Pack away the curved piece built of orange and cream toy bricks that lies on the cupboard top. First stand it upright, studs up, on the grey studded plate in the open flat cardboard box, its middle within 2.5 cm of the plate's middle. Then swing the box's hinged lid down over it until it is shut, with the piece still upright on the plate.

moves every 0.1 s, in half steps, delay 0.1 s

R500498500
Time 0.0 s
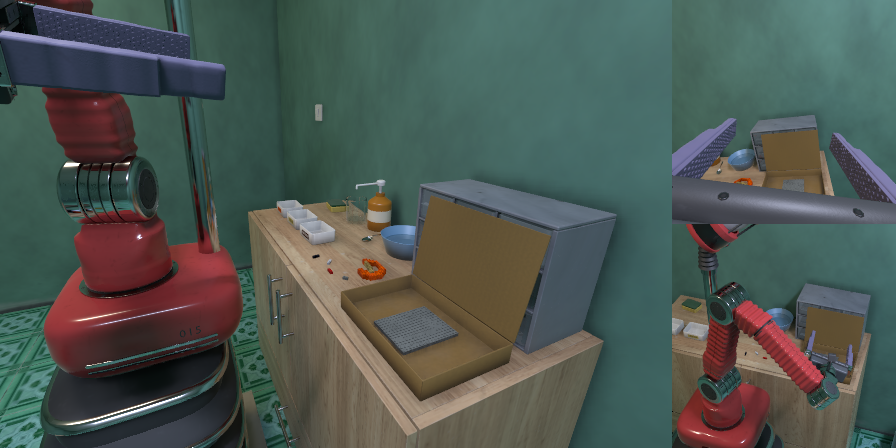C519 R469490332584507553549530418128

R507500508
R516504519499502502500
R531508538
R547514555498502503500
R558520570496502505500
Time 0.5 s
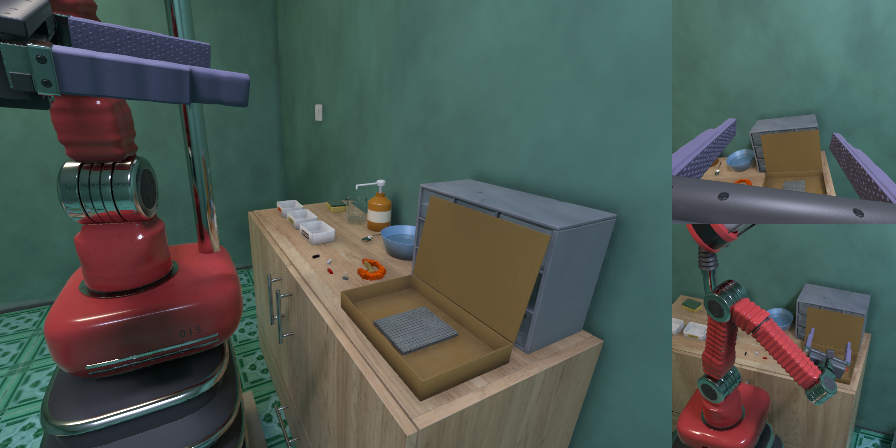C519 R474492337585508552548530418128

R563524579494500505500
R567528584494500505500
R569530586494500505500
R565534588492500507500
R562540588491500508500
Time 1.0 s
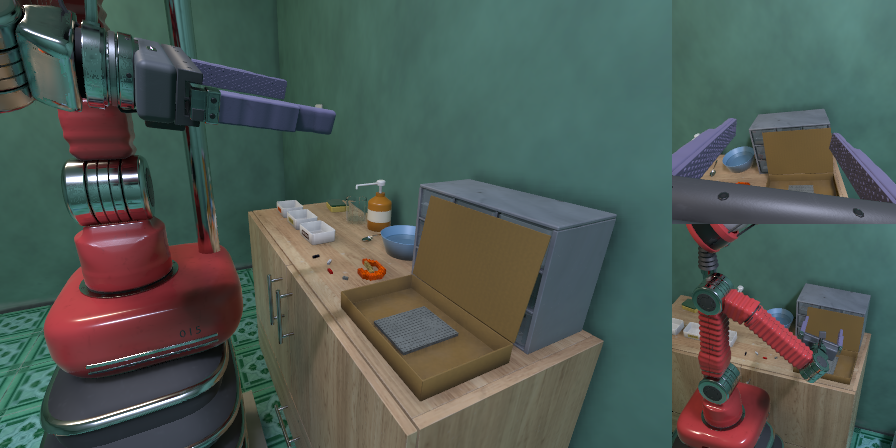C519 R491500358584514552547528416128

R559544588491500508500
R556548586490498510500
R552552588488498509500
R547556587487500510500
R543562587489500512500
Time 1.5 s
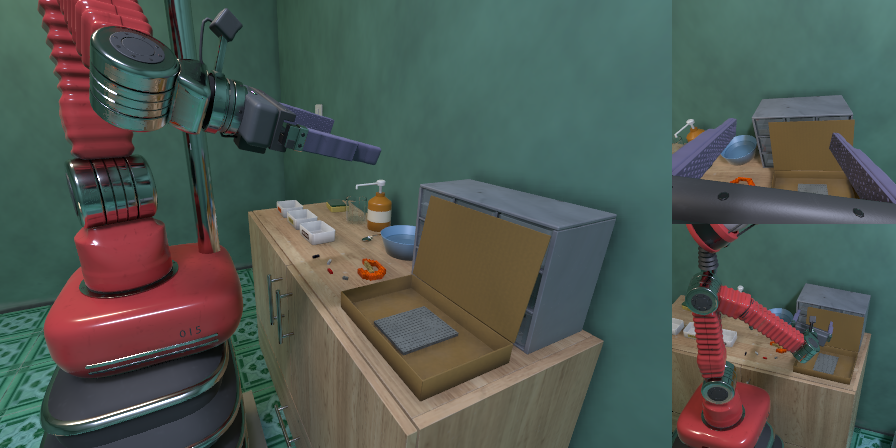C519 R506513382582525551546524414128

R540566584486498512500
R535572583485498514500
R528574583485500514497
R522580581485500514500
R519584579484498515495
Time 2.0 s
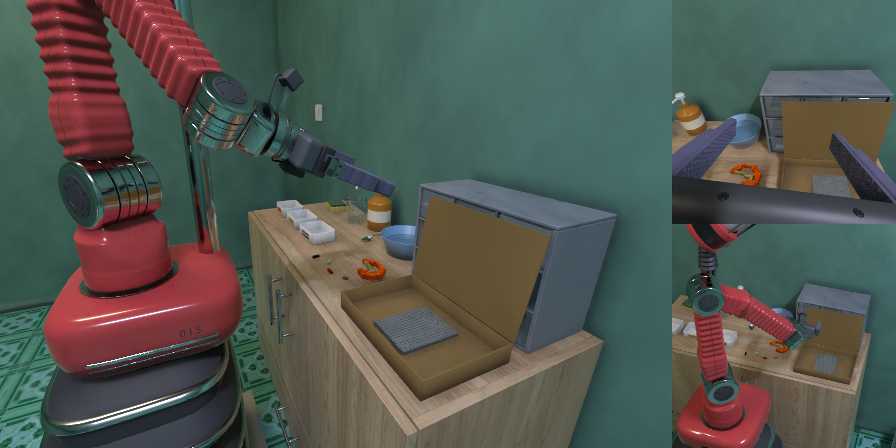C519 R515531403578541548544518412128

R514588575483498517500
R508590573483498517500
R502592571483498517500
R499594569480498517500
R494596565480498517500
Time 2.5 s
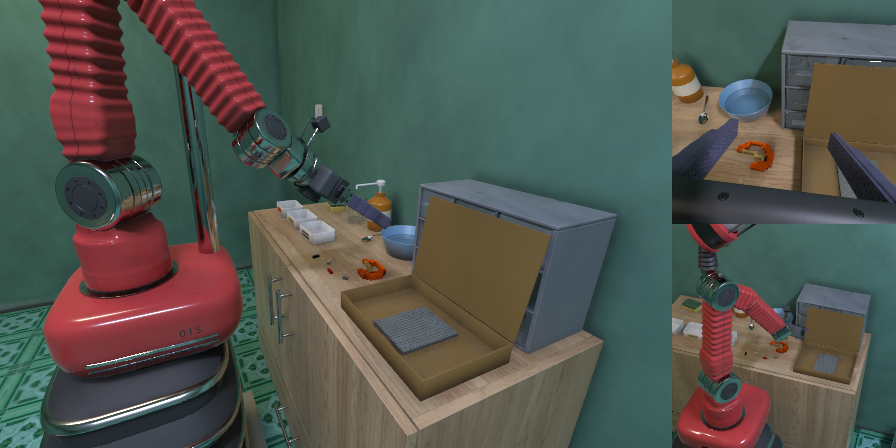C519 R518555423570559541543511410123

R488598563480498517500
R486592556481498519500
R486582549483496517500
R487564538486496515500
R490546527489498512500
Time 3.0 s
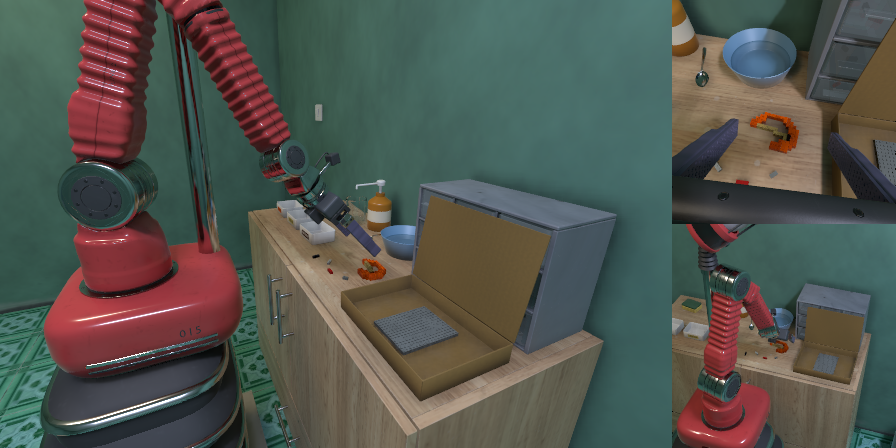C519 R515579437559575530544501410123

R495524516
hold
hold
hold
hold
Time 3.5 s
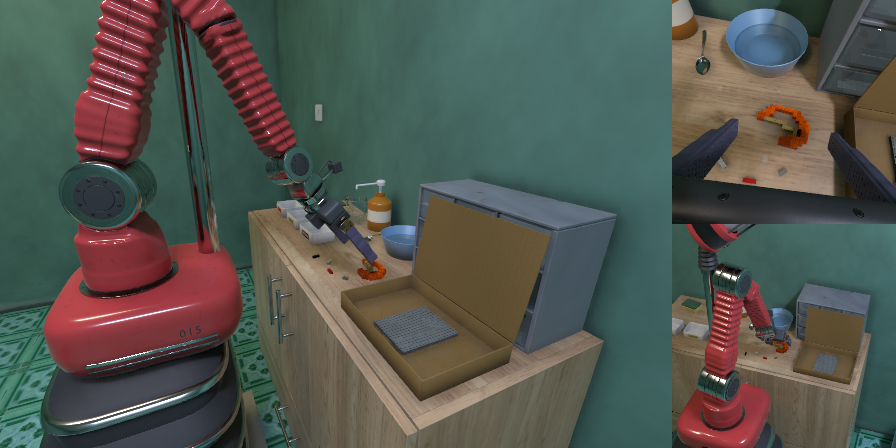C519 R515584440556578528544500410123

hold
R500496500
hold
hold
R503500500
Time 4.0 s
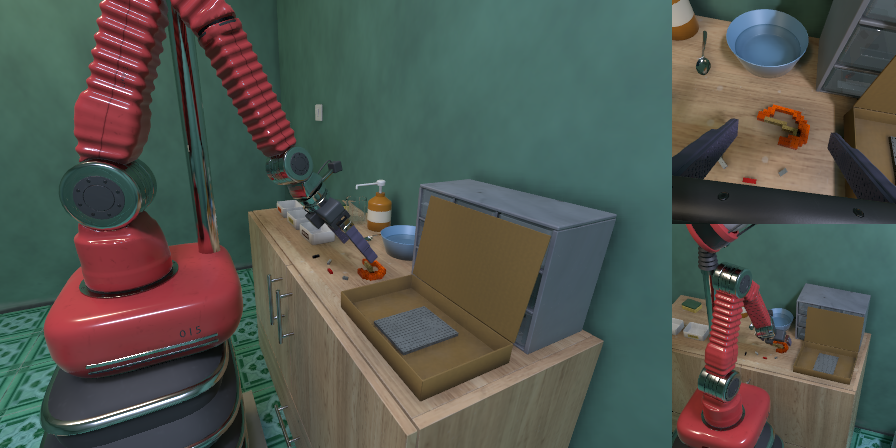C519 R515584440556578528544500410123

R511508506499500502500
R522520511
R531534518
R537542520500502500500
R536542519
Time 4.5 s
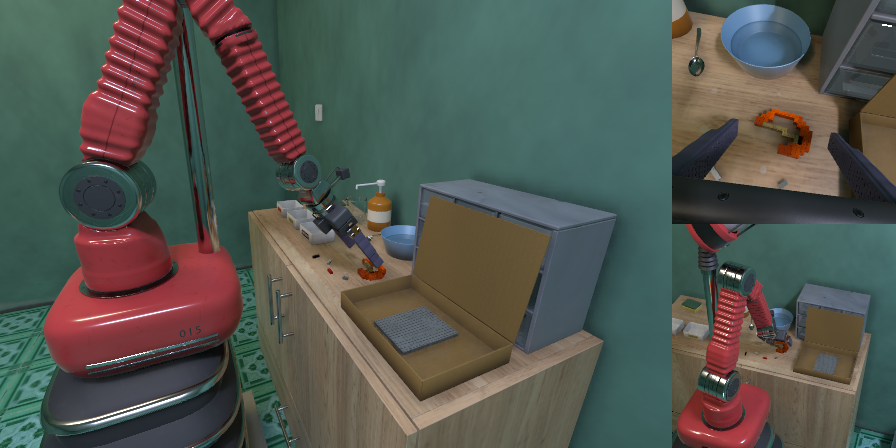C519 R520589443555579527544500410123

R529534514
R522528511500500500500
R517522507
R509512504
hold
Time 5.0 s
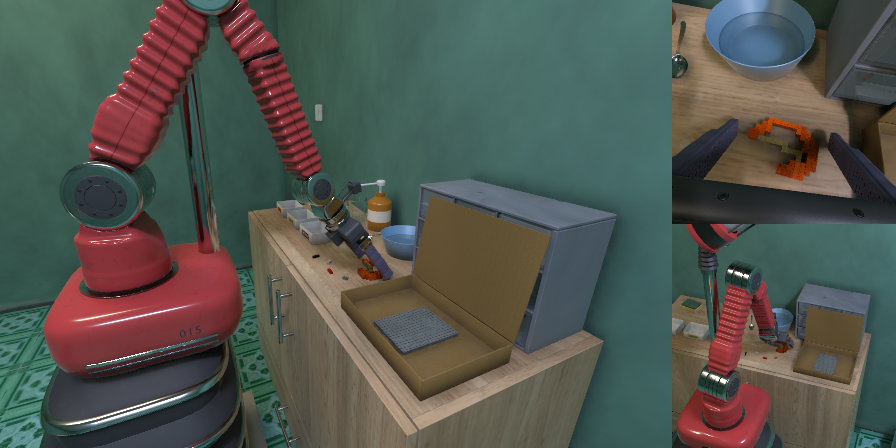C519 R526598446555579527543500410123

hold
R500496500500500500465
hold
R500498500
hold
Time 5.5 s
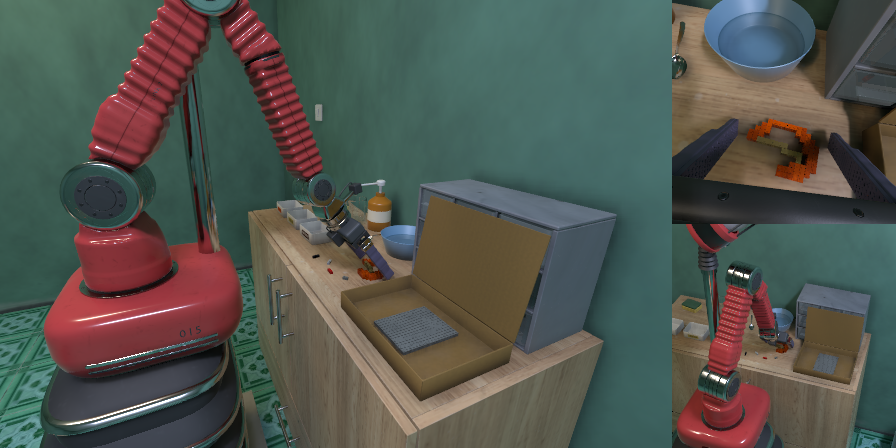C519 R527598446556579527543500410119

hold
hold
hold
hold
hold
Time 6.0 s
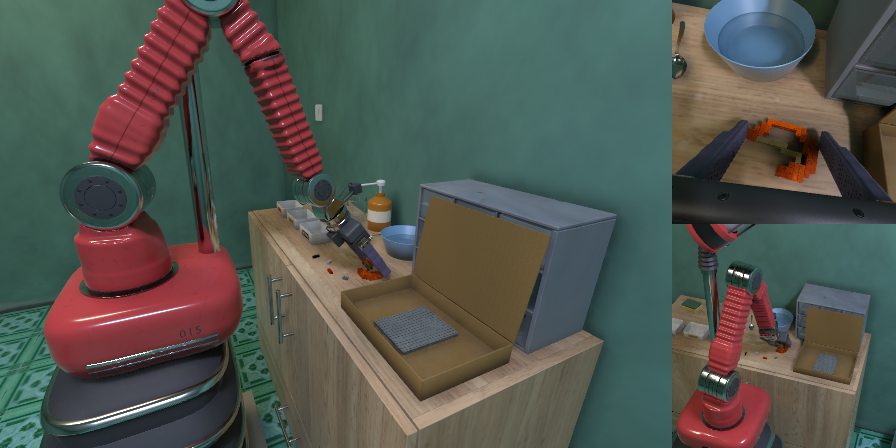C519 R527598446556579527544500410098

hold
R502486491500504500500
R504472481500506500500
R509452467500510500500
R512440457500514503500
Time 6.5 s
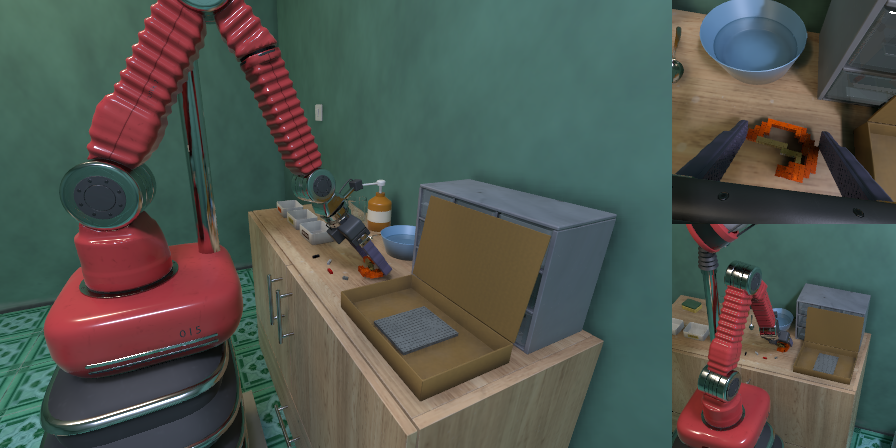C519 R527594443556579525541500409098

R515434446500520503500
R517438440500526503500
R515458439502530507500
R512480440503532512500
R514492438503532512500
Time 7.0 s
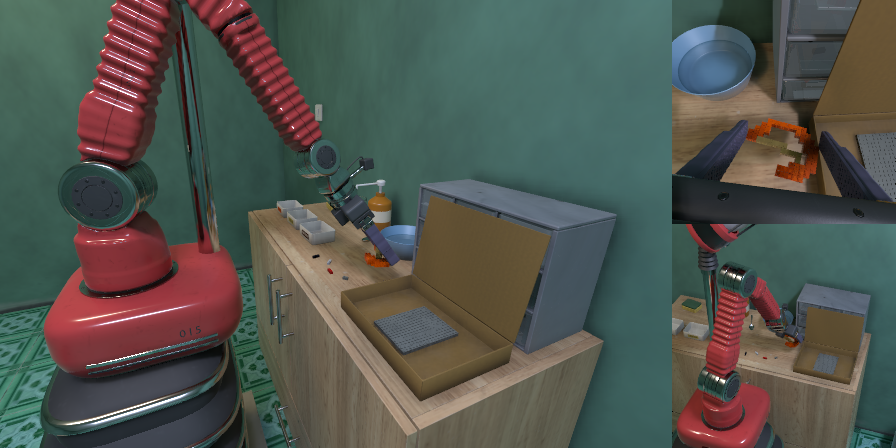C519 R531581429557581514520503402098

R515496436502534511500
R515498436500534510500
R515496436497536508500
R514494438495538504500
R516494435494540501500
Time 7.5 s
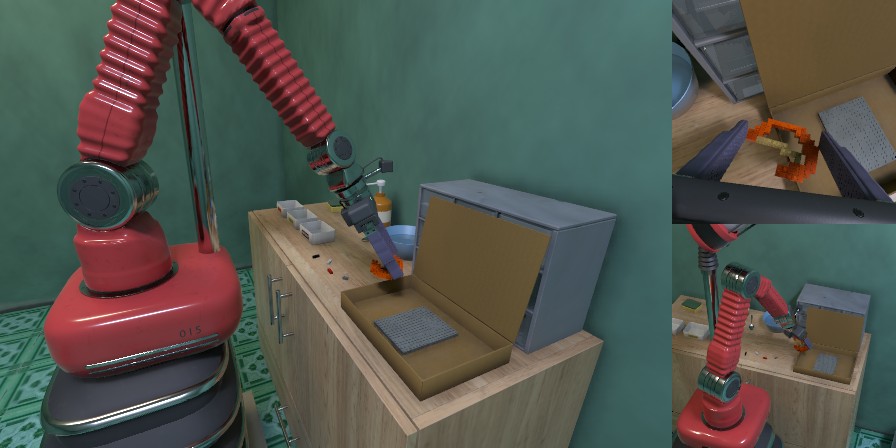C519 R534581414551586499490505401098

R516496435493538500500
R514496438492536497500
R514494438492536494500
R515494439492536491500
R514498441492536491500
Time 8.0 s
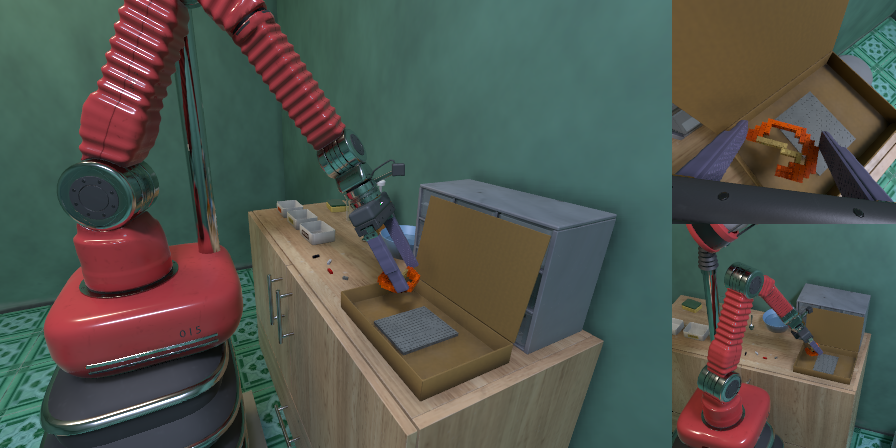C519 R537581397549584477457500410098

R513504442493534490500
R513516442493530490500
R512528444495528494500
R508530456498522496500
R504524471500514497500
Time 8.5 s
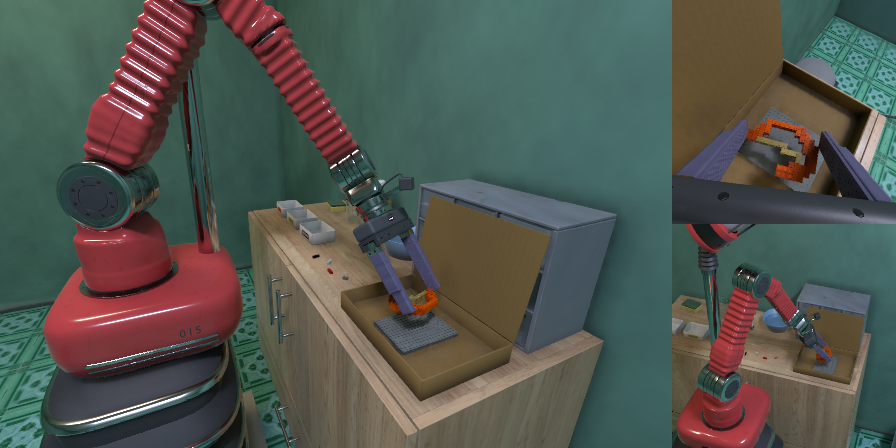C519 R541586381546579459434500425098

R504514485498508499500
hold
hold
hold
R499504502
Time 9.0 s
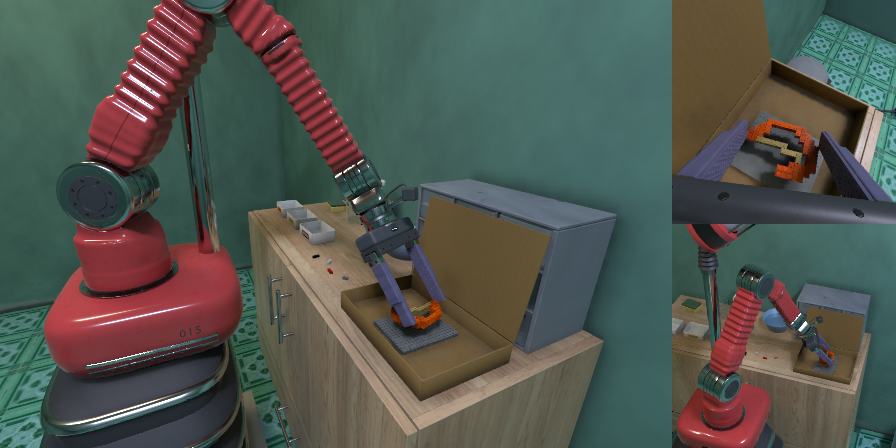C519 R541588379544579457430500429098

R497514500
R497520500
R497520500
R499518502
R499514502500500500517
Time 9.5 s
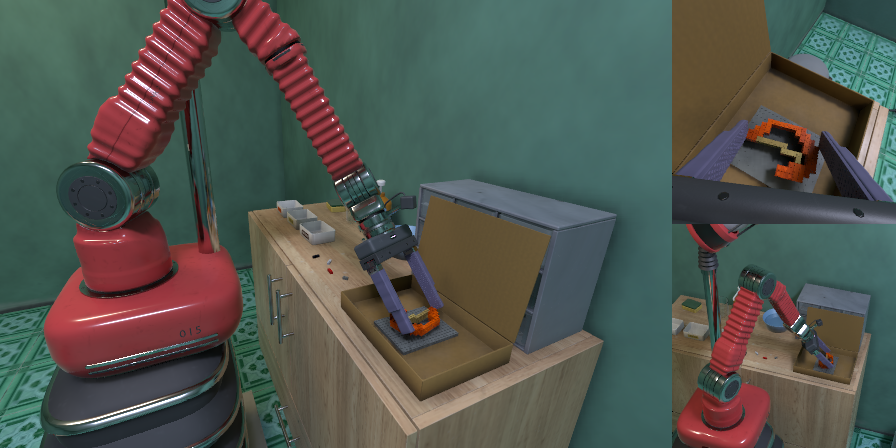C519 R541593379544579457430500429098

R499508502
hold
R500498500
hold
hold
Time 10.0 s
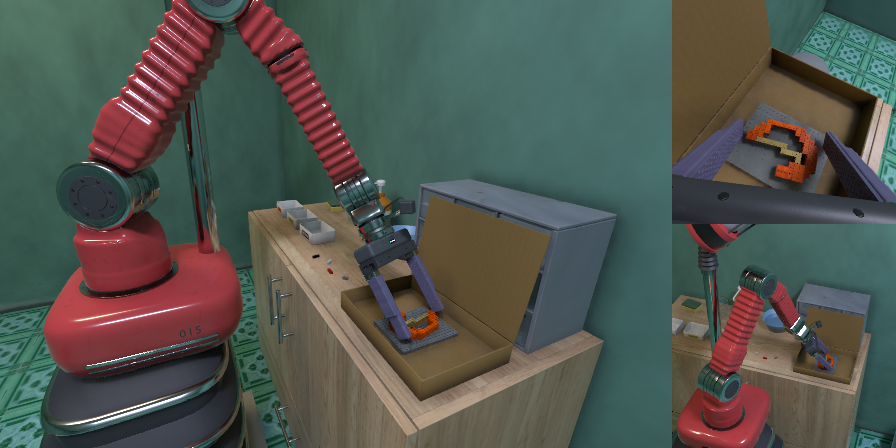C519 R541595379544579457430500429114

hold
hold
R498482503
R495464506500500500495
R490442517503500500500
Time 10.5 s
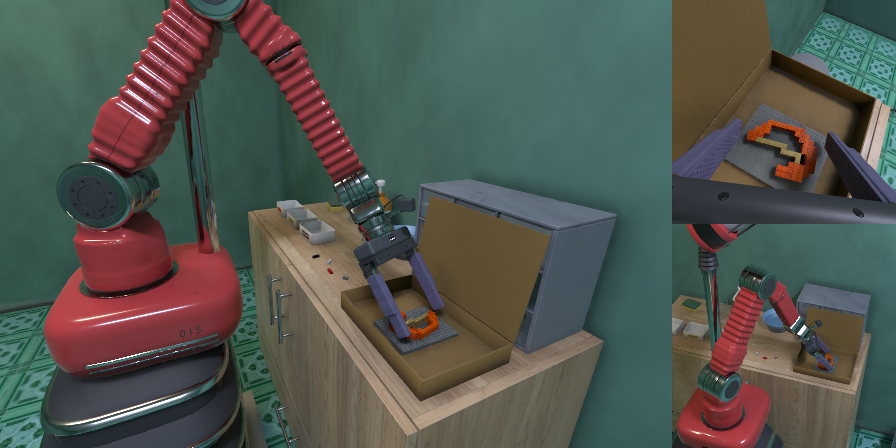C519 R540592379544579457430500429115

R488430533504502498477
R488434563509506494500
R488450590514508491460
R486458606517510487500
R488462610518510489460
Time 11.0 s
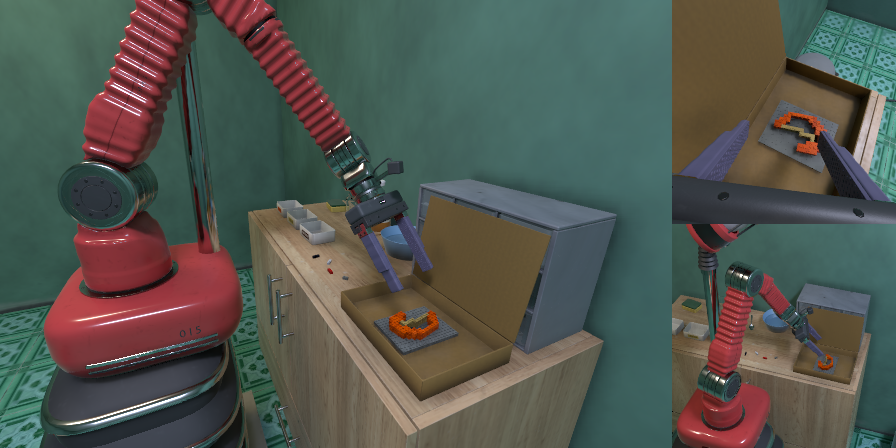C519 R537578395547579461427509432090

R488462613520510490468
R492462608522510491468
R508466593519510491500
R528472576516508495500
R536480549511504496500
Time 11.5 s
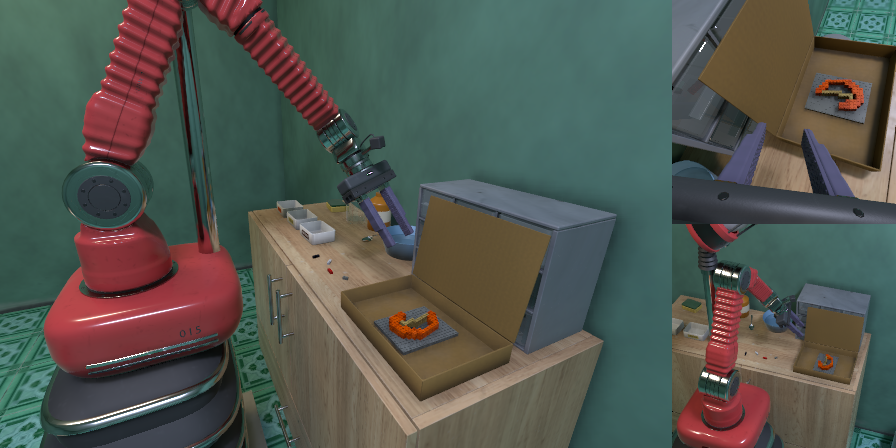C519 R537569422551580469423527442045

R532486524507502498500
R518494509
R508496503
hold
hold
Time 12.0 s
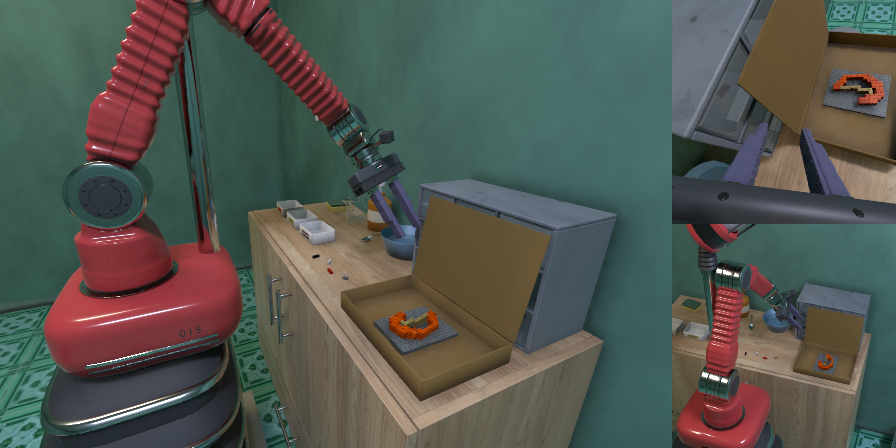C519 R542566427551581472422530444044

R513504492
R525508483
R526506475
R517498473
R496492475
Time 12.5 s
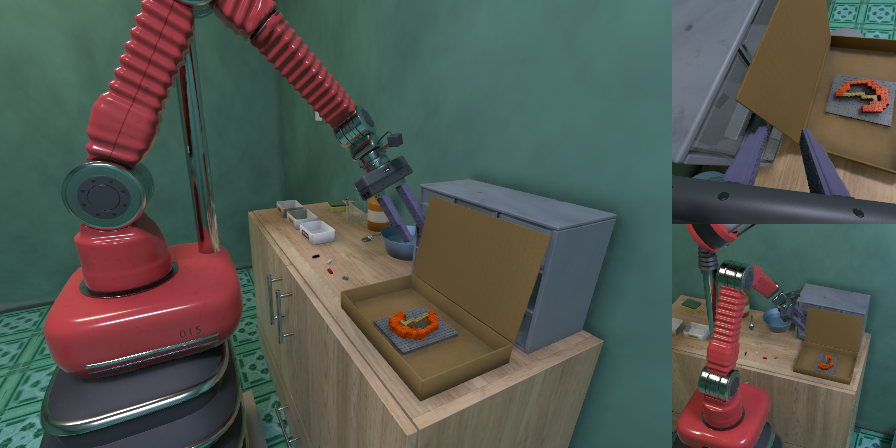C519 R547568423551581472422530444044

R474488478
R453488475501498496500
R443494470500498493500
R437506468500498493500
R435518470502498494500
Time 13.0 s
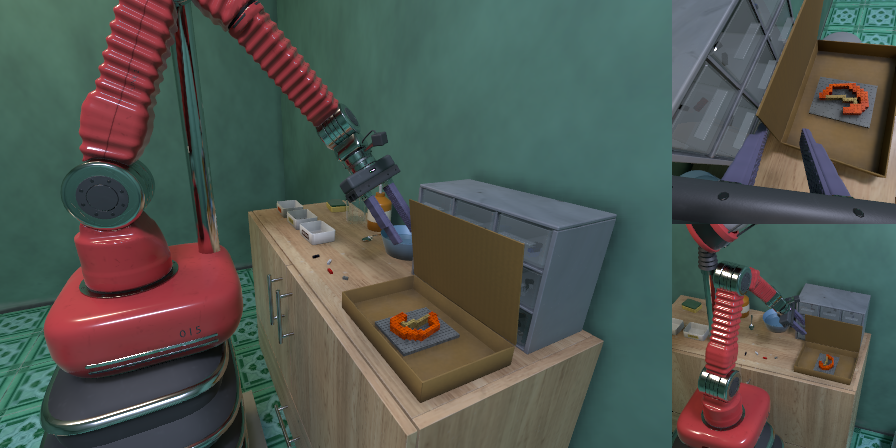C519 R537566416555579473424533443044

R440526473502498494500
R447532478501498496500
R452544484496496502500
R454552491491492508500
R458554496489488512500
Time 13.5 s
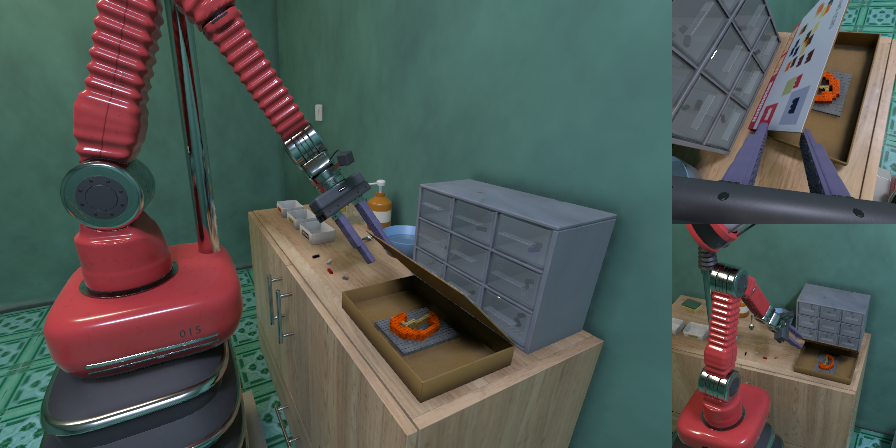C519 R522576410557578474427534441044

R464550501488488513500
R470544503488490513500
R476540505492492511500
R484528508495496506500
R491520508
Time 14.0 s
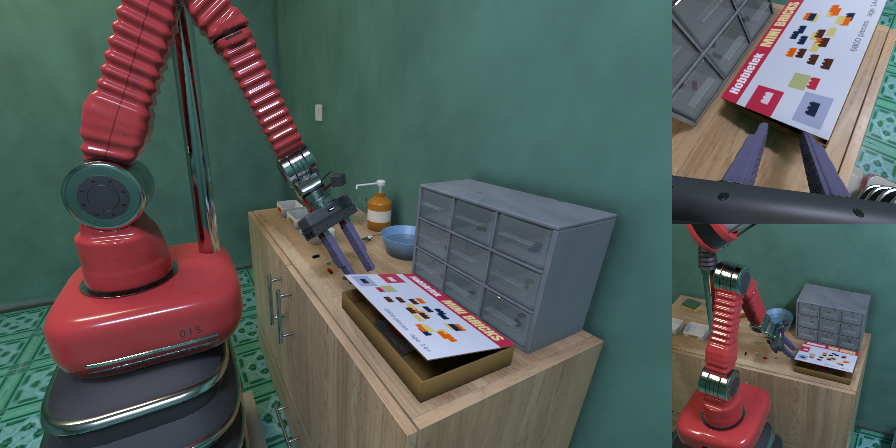C519 R514588411551581472430521432044

R494510511
R494508511
R496506512
R496506509
R497502508
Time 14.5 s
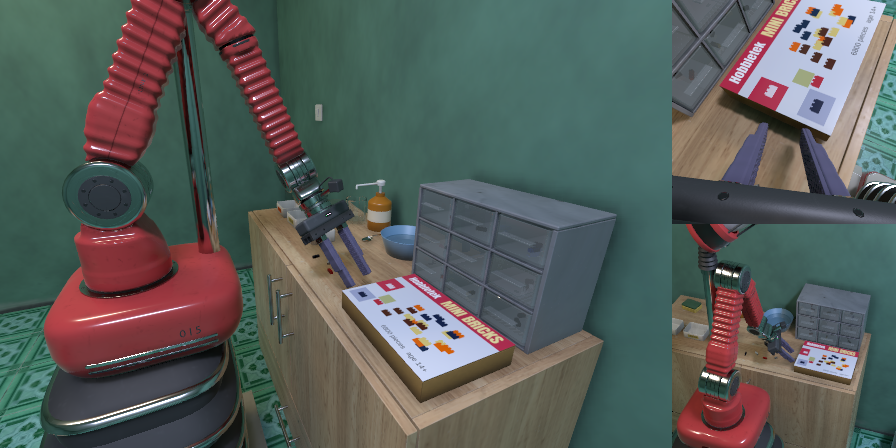C519 R513591414551581471430520432044

hold
hold
hold
R498486503
R495472506500500500514
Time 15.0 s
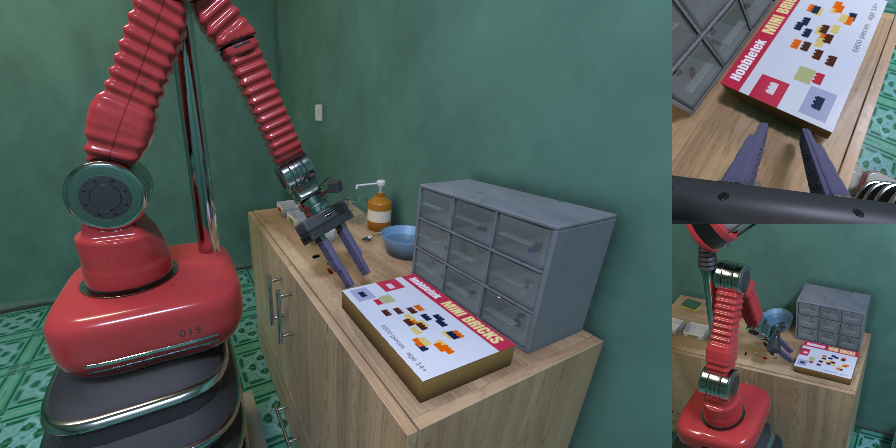C519 R513591414551581471430520432044

R488454509
R484440505499498502540
R475426497497500500540
R468420489497500500540
R468424489500500500540
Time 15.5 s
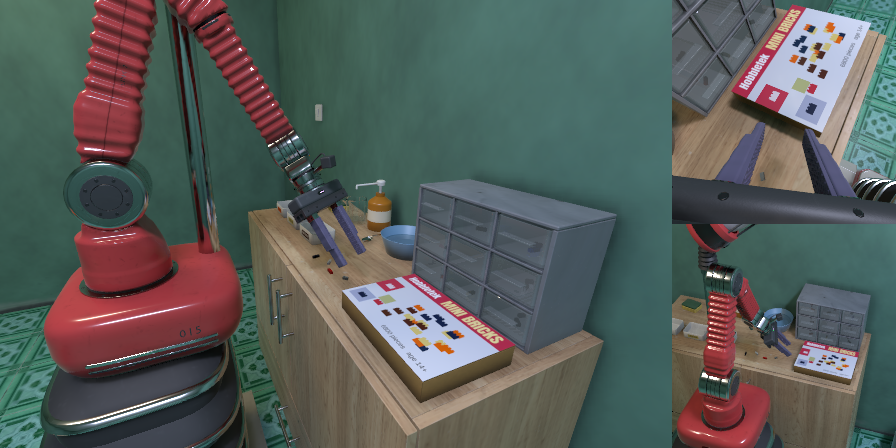C519 R508577415551581471430519431057

R474436488502500501540
R482454491502502501540
R488470496502502501540
R494484498500500500540
R498492499500500500500
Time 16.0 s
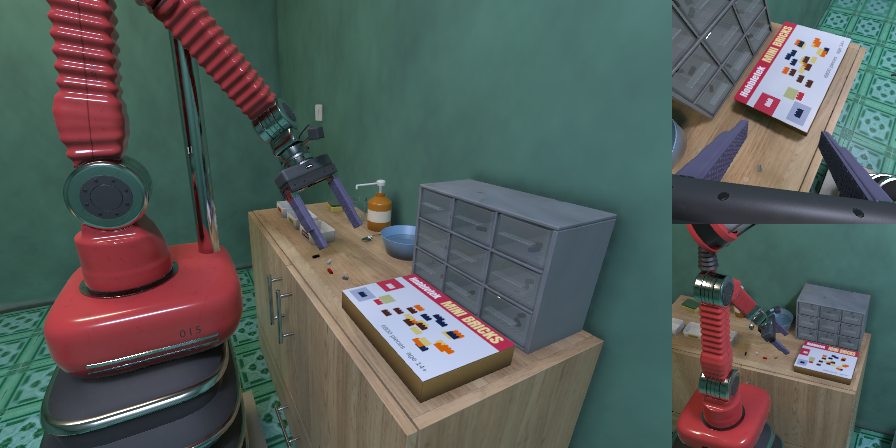C519 R503564413551581472430520431102

R500498500
hold
hold
hold
hold
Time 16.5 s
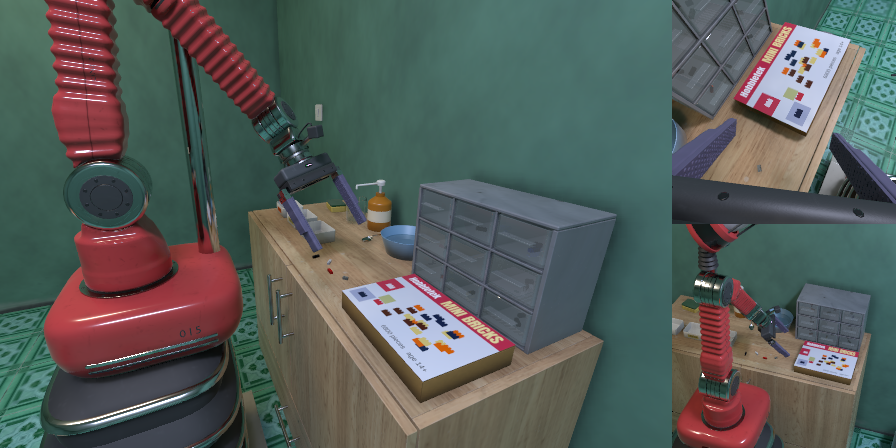C519 R503564413551581472430520431128

hold
hold
hold
hold
hold
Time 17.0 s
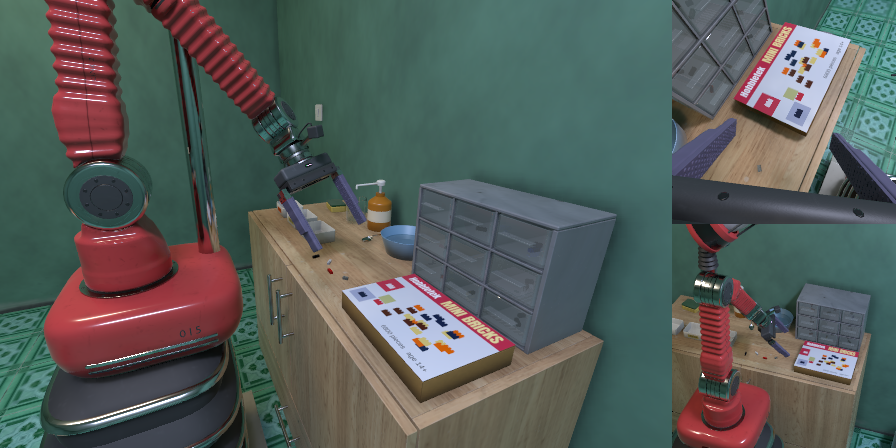C519 R503564413551581472430520431128

hold
hold
hold
hold
hold
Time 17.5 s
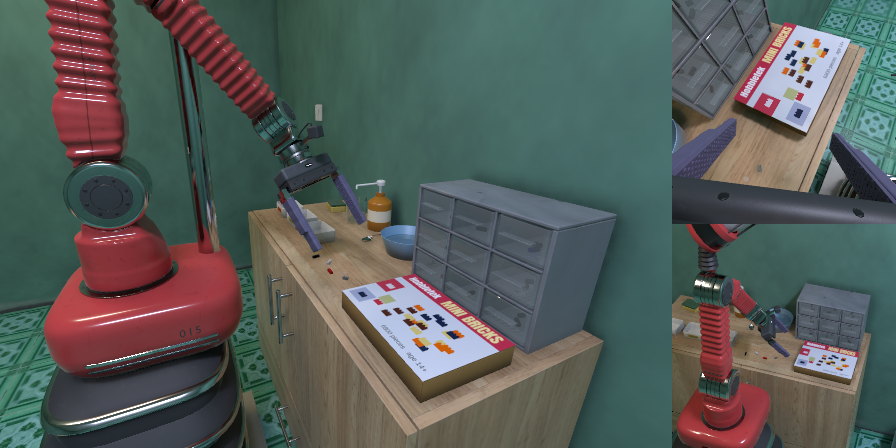C519 R503564413551581472430520431128

done
